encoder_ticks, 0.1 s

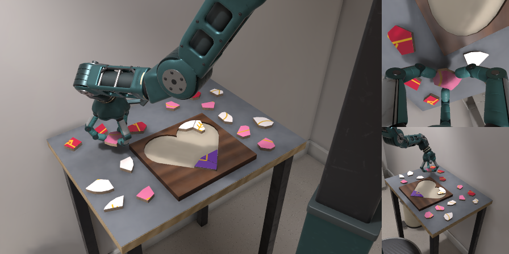R joints -7 22 57 -40 -77 -88, 508 -16 46, 1 1 -100, -24 97 1, 43, tips 0 -29 136, 26 15 136, -27 16 137. Torso joints 829. Base. Camera -137 568 731, 44 -66 -61, -83 -55 0
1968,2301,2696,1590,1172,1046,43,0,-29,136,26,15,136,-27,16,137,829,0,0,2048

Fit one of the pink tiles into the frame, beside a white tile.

1985,2346,2621,1608,1050,1237,29,0,-26,135,17,10,132,-20,12,133,829,0,0,2048
